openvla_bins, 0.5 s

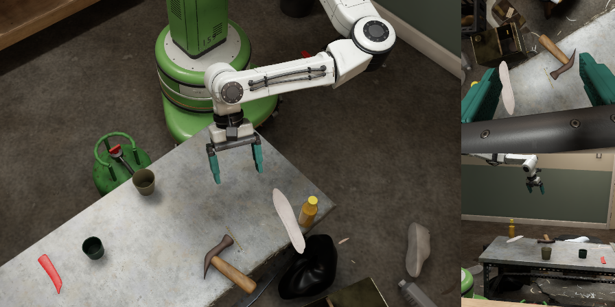R 18 44 1114, 16 90 40, -96 24 -17, 94. Camera 1367, 2 -53 -85

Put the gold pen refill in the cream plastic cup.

128 151 164 128 128 128 255
